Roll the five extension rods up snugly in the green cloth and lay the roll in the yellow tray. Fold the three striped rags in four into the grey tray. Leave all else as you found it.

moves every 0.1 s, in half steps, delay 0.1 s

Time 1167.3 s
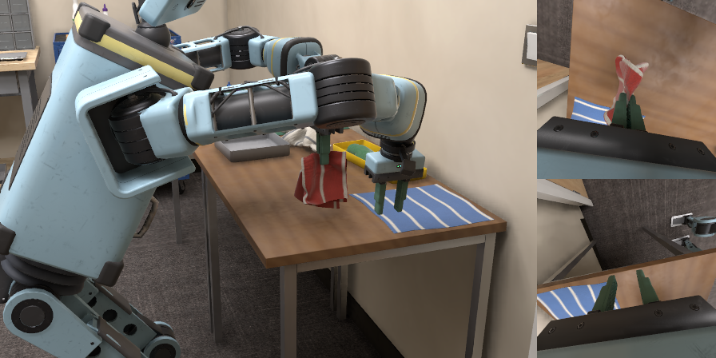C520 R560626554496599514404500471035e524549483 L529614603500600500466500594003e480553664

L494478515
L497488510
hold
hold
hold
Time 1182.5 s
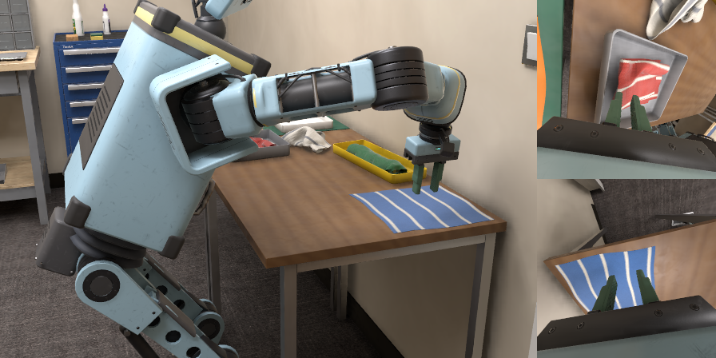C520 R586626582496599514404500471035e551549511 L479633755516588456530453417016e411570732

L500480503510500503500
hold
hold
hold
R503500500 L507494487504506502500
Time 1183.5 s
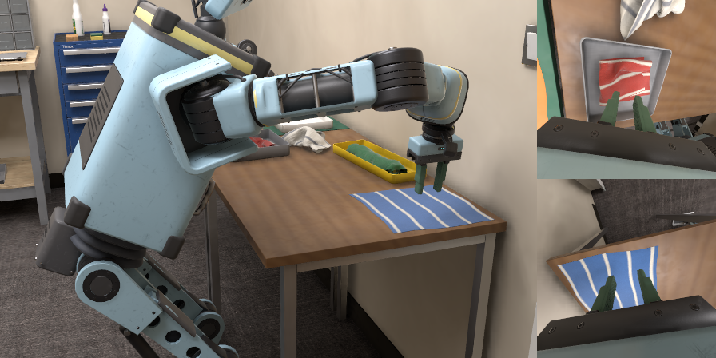C520 R589627583496599514404500471038e551550513 L487623744506595470517469406025e412569732

R515504506 L553470425517530502500
R517504505499500498504 L556476426517530502500
R515506503 L558486424514530502500
R514506505497500500503 L558496424513530500505
R512506506 L560500425509530498500
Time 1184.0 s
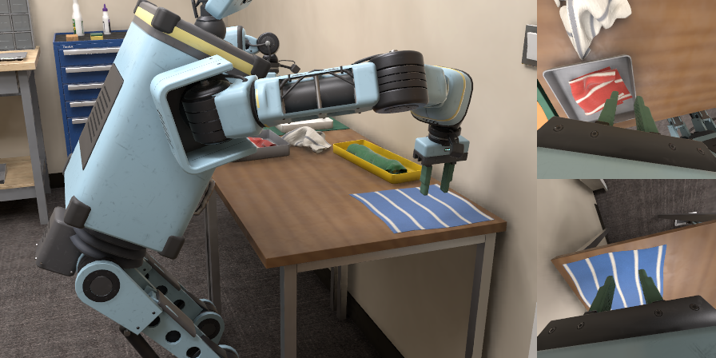C520 R593628584496599513404500471044e552552517 L502618724498599484490484402034e426564735

R511506504 L562502423506530498500e578476502
R512506503e504500505 L564504422503530498500e582472497
R511506504500500500503 L564504422503530498505
R508510504 L565506424503530498500
R509506505 L566506425505530496500
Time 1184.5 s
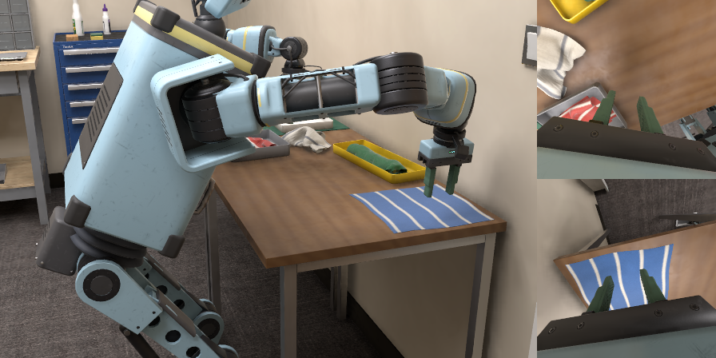C520 R596630585496599512404500471047e553553520 L519619703496599489462488408039e448558734

R508508504 L568506424505530496500e593482473
R507508502 L568506424506530498505
R507508502499500498500 L568506424506530498500
R508506504499500498503 L567508427503530498500
R505510503 L568510428502530496500
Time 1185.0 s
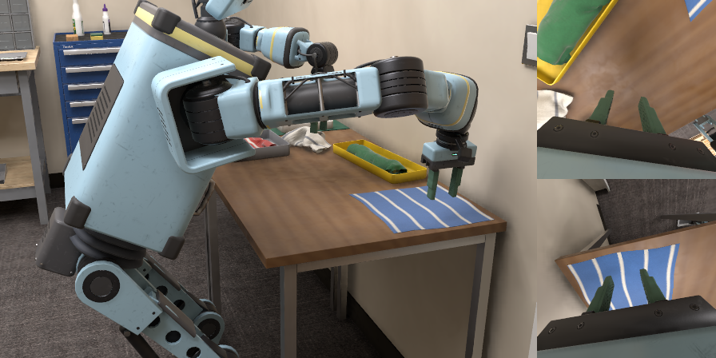C520 R598632586496599511404500471050e554555522 L538621683495600495438493422044e474555725

R505510503 L570510427501530494504
R505512503 L573512425499532493500e578498441
R505512503 L573514425498532494500e573502438
R504512502 L574516426495532494500
R504514502499500498503 L574520426495532494504
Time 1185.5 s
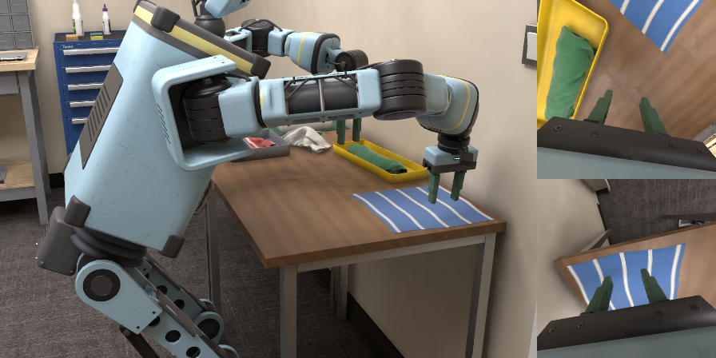C520 R599634587497599512404500471050e554556524 L557624663499600495418496443048e495557709

R502518503 L574526429497530492500
R504514505 L575528431497530492500
R502514503 L570532437497530492500
R502514503 L565536444497528492500
R502514503 L557544456496518495500
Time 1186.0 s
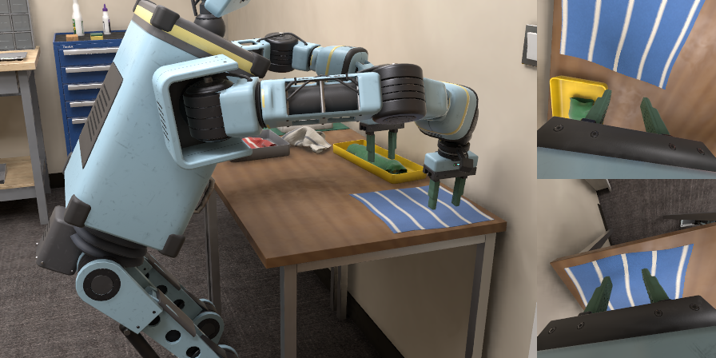C520 R600639588497599511404500471053e555559526 L577632646502600491405500468052e509565689

R500512503498500501500 L547550466499506498503
R500510503 L534548476500500500500
R500508500 L523538484
L513520495
L504508499
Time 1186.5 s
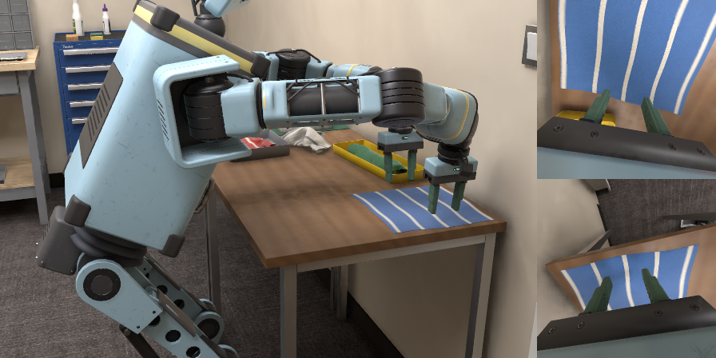C520 R600641588496599510404500471053e555561527 L585643640502600490404499471055e514573675

L501500502
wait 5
L501498502
hold
hold
hold
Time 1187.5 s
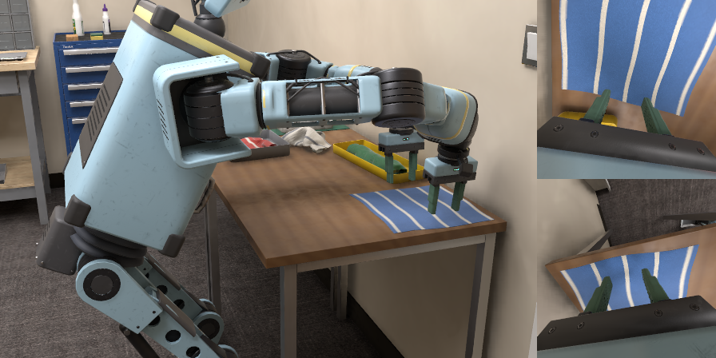C520 R600641588496599510404500471053e555561527 L585642640503600490404500471055e514573675

R498512501499502498500 L499514496500502500500
R496524501499504498500 L498526491500504500500
R493532501500504500500 L498532491498504501500
R494528499500504500500 L498528491498504501500
R497518500 L498518494
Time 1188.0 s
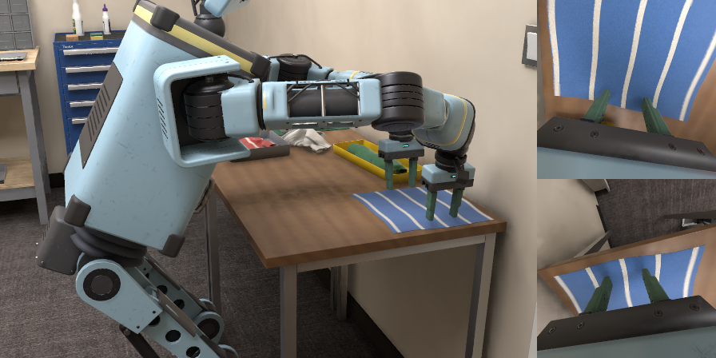C520 R599647588497599510404500474053e555563528 L585648638502599490403499474055e514576673

hold
R500500500
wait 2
L500502500
R500502500 L500504500
R500506500 L500506500
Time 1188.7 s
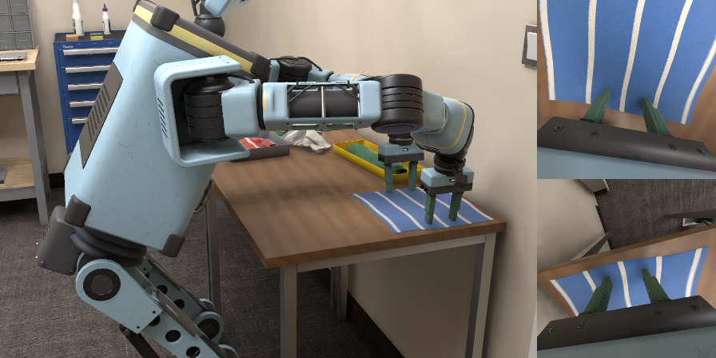C520 R599648588497599510403500474053e555564528 L585649638502599490403499474055e514577673

R500508500 L500508500
R500508500 L500508500500500500497
R500510500 L500510500
hold
hold
R500510500500500500492 L500508500501500502493
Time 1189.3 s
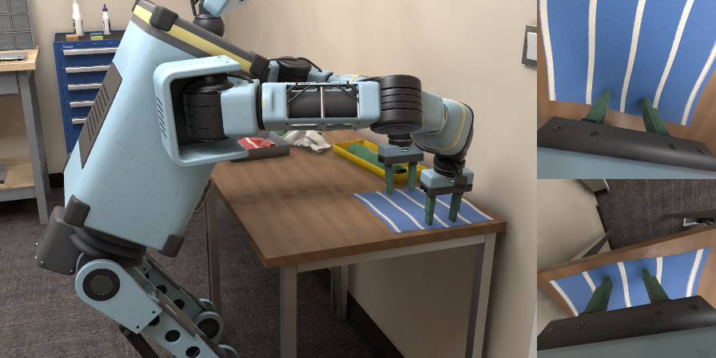C520 R599648588498600510403500474053e555564528 L585650638503599490403500474052e514577673

hold
R500508500
L500508500498500501500
R500508500500500500492 L500508500498500501492
hold
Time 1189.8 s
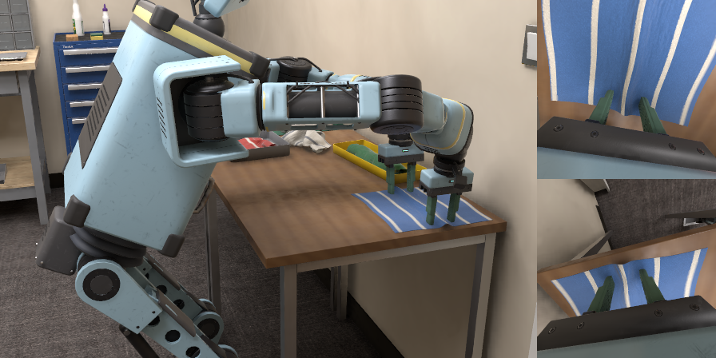C520 R599648588498600510403501474038e555564528 L585650638502599490403500474039e514577672

L497508500
hold
R500508500501500502493 L499508498498500501492
hold
R500508500500500500500
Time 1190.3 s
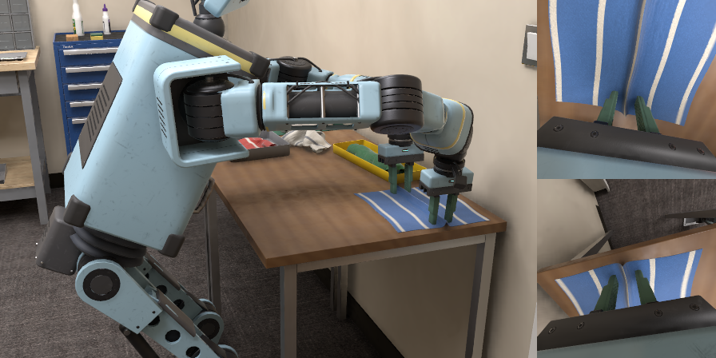C520 R599648588498599510403500474030e555564528 L585650638503599490403500474030e514577673

hold
R500510500500500500491 L498510501501500502492
hold
R502508499
L499508498
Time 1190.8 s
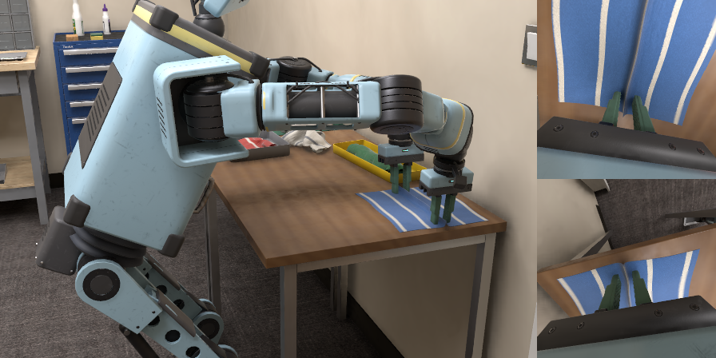C520 R599648588498599510403501474021e555564528 L585650638503599490403500474022e514577673

R500508500500500500493 L499508498498500501492
hold
R499510498
hold
R499508498498500501494 L498510501501500502494
hold
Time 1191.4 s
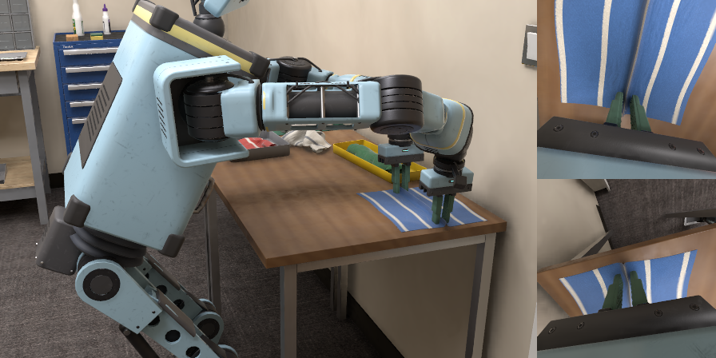C520 R599648588498599510403501474009e555564528 L585650638503599490403500474008e514577673

hold
R502510499 L498508501
R502510499500500500495 L498508501498500501495
R502508499
L500510500
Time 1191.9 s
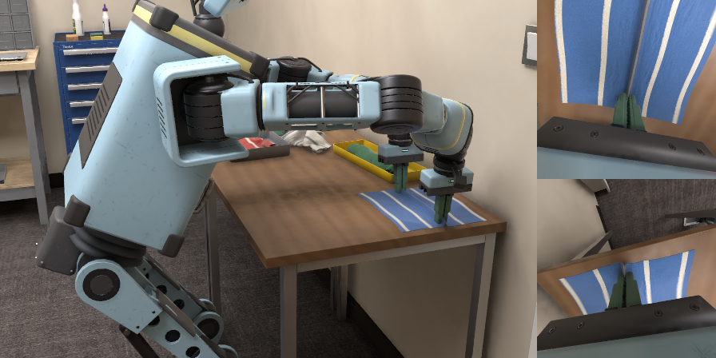C520 R599648588498600510403501474002e555564528 L585650638502599490403500474002e514577673

hold
hold
R500510500 L500508500
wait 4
R499502498501498502500 L500502500
R499494498502498503500 L500492500
R500482500 L500482500500500500500
R502470499 L498472501
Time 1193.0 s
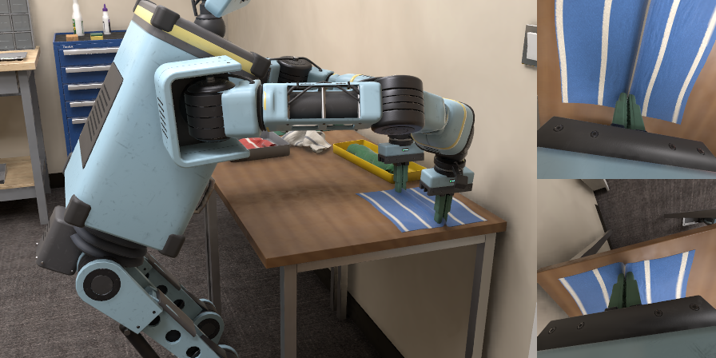C520 R599647588497599511404500474002e555563527 L585648638502599490403499474002e514576673

R500464500 L498466501
R500462500 L501460502
R500460500 L498458501502500499500
R500458500 L498456501
R498454501500498497500 L498454504
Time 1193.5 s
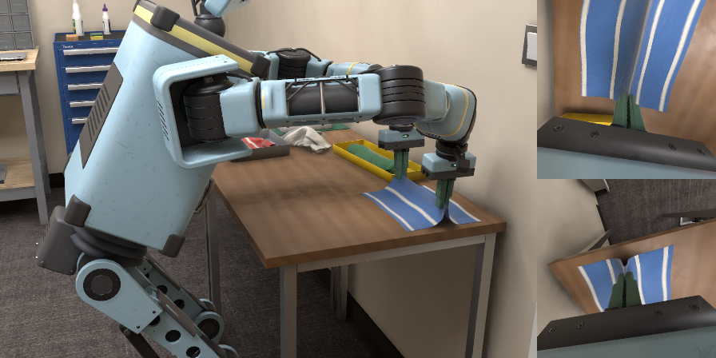C520 R599636588497599511404500474002e554558525 L585637638503599490403500474002e514570676

R497454502 L495456504500500497500
R498456501500500497500 L494456505
R497458502503500498500 L494458505499498496500
R495460504502498496500 L494460505499498496500
R492464503502498496500 L490462503500498497500
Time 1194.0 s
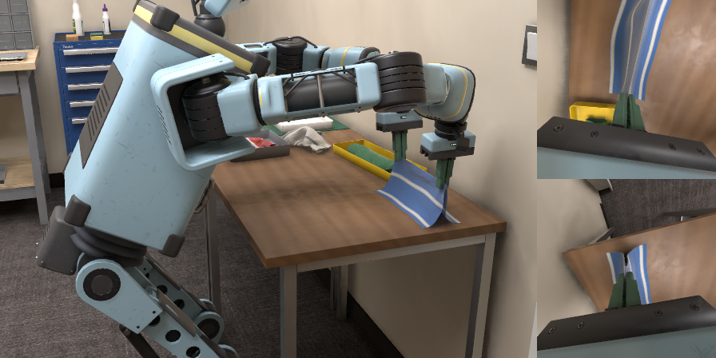C520 R598624589500599512404503472002e553551522 L583626639507599490404504473002e512563682

R490468503 L485466504500498497500
R488472501500498497500 L485472504500498497500
R491476502500498497500 L488478504500498497500
R491484502502498499500 L490484503500498497500
R490498500502500499500 L488498501500500497500
